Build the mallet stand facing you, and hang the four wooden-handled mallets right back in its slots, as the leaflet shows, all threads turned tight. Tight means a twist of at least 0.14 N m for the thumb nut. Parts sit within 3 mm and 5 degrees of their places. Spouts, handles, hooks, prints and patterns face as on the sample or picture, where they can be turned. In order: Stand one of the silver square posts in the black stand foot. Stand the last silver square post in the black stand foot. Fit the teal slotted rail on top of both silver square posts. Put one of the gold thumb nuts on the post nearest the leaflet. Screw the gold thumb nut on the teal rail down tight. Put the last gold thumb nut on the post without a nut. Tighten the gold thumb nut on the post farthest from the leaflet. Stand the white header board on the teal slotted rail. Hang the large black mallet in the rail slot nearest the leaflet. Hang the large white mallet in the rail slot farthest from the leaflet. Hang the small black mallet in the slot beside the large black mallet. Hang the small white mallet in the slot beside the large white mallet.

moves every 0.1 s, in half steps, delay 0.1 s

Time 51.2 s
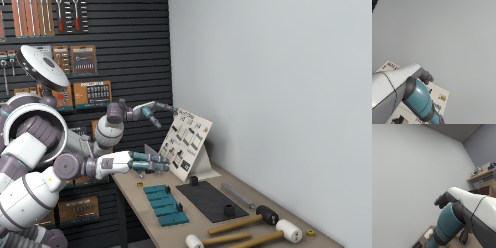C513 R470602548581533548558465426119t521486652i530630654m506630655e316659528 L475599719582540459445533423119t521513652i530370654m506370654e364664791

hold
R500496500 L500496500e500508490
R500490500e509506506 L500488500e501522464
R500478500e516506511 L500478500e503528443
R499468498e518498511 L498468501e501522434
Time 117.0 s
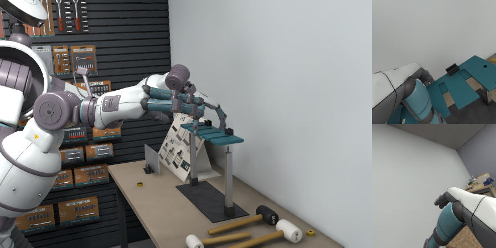C513 R494542458584533542552465422119t521486652i530630654m506630655e364626460 L522598646501600500407501464101t521502653i530381655m506380655e410588701

L499502498501500502500
L497506500
L498506501503500500500
L497508500
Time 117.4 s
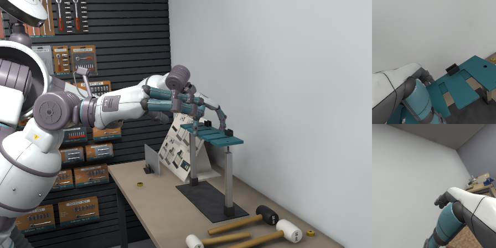C513 R494542458584533542552465422119t521486652i530630654m506630655e364626460 L521599646500600501407501464101t521502653i530381655m506380655e410589701

L499506498
L499506498
L500506500
L500508500
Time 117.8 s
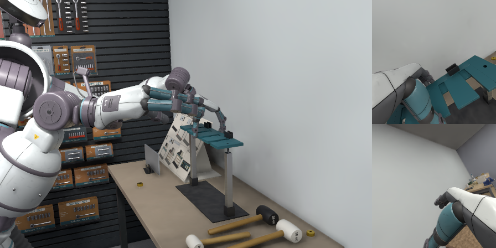C513 R494542458584533542552465422119t521486652i530630654m506630655e364626460 L521601646501600501407501464101t521502653i530381655m506380655e410590701

L500510500
L499510498
L499510498
L500508500
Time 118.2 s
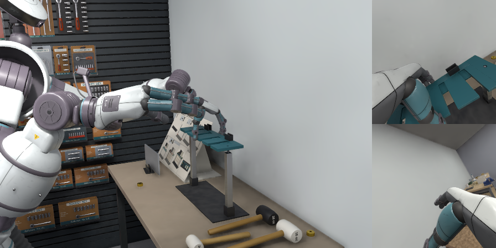C513 R494542458584533542552465422119t521486652i530630654m506630655e364626460 L521603646501600501407501464101t521502653i530381655m506380655e409591701

L500510500
L500508500
L500510500
L500508500
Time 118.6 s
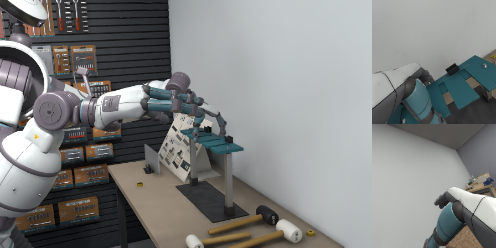C513 R494542458584533542552465422119t521486652i530630654m506630655e364626460 L521606646501600501407501464101t521502653i530381655m506380655e408592700

L498506501
L497504500
L500498500
hold
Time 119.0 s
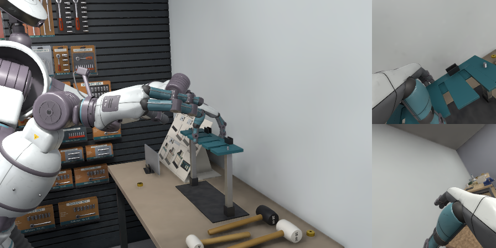C513 R494542458584533542552465422119t521486652i530630654m506630655e364626460 L521606646501600501407501464101t521502653i530381655m506380655e408592700

hold
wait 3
L499500498t500479501i500513501m500508500
Lt501500500i500501500m500501500
Lt500501500i500499500m500499500
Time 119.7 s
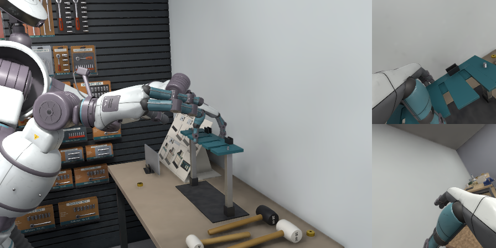C513 R494542458584533542552465422119t521486652i530630654m506630655e364626460 L521606646501600501407501464102t521502653i530380655m506380655e408592700

hold
Lt500499500i500499500m500499500
Lt500500501i500499500m500499500
Lt500504500i500496500m500495500
Lt500507499i500497500m500493500
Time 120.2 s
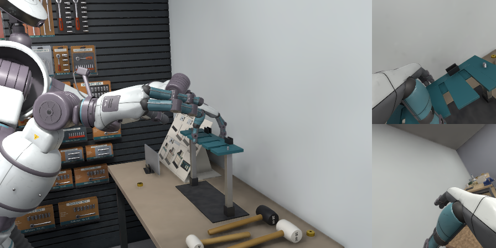C513 R494542458584533542552465422119t521486652i530630654m506630655e364626460 L521606646501600501407501464107t521505653i530378655m506378655e408592700

Lt500505499i500496500m500495500
Lm500499500
Li500499500
hold
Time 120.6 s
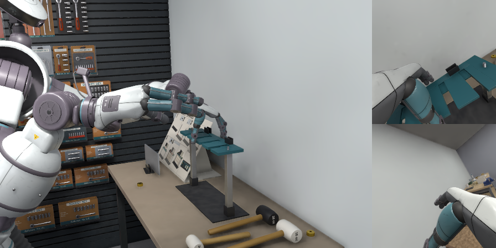C513 R494542458584533542552465422119t521486652i530630654m506630655e364626460 L521606646501600501407501464118t521511652i530373654m506373655e408592700

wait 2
R502506506497498500500 L500492500
R504512515493494500500 L500484500
R508524531486488501500 L498470501
R512534546479484498500 L492460503
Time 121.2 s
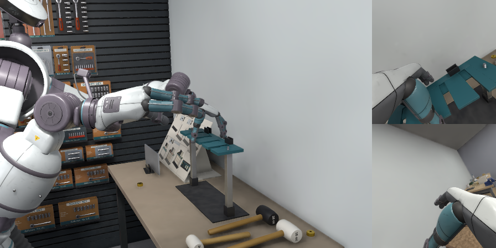C513 R495544460583535543554463425119t521486652i530630654m506630655e361626459 L521605646501600501407501464118t521511652i530373655m506373655e409591700

R514548559474478499500 L476454505500502500500
R514552566472476499500 L456458511501504502500t500496501m500501500
R517554570469474498500 L429474515501508502500t500492501i500504500m500505500
R518554571469474498500 L407488522500510500500t500489501i500508500m500508500e438506554
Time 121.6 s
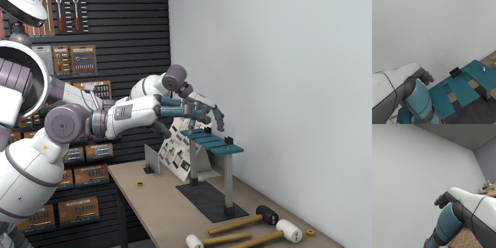C513 R497552470578542547563452439119t521486652i530630654m506630655e356624459 L517597647501600501406501465117t521511653i530373655m506373655e408589703

R516554573469474498500 L393502527498512501500t500488500i500510500m500510500e419512562
R516554573469474498500 L389508532498512501500t500490500i500510500m500511500e408512563
R516556573467472499500 L389518535500514503500t500490500i500510500m500511500e398512561
R518556571467472499500 L390524537500514503500t500490500i500510500m500511500e391508561
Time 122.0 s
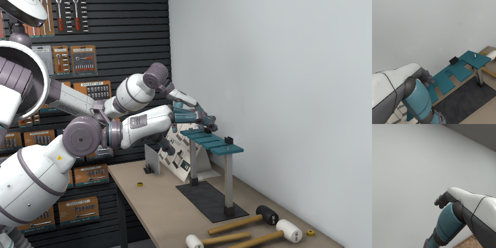C513 R501565486569553550571439466119t521486652i530630654m506630655e350616450 L494596653502600501404502473089t522495654i530386655m506386655e388592717

R518556571467474499500 L394532539500516503500t500489500i500510500m500511500
R518556571469474498500 L398542543500516503500t500491500i500511500m500511500
R518552574469474498500 L404548549500516503500t500491500i500511500m500511500
R518554574468474501500 L408554551498514504500t500492500i500511500m500512500
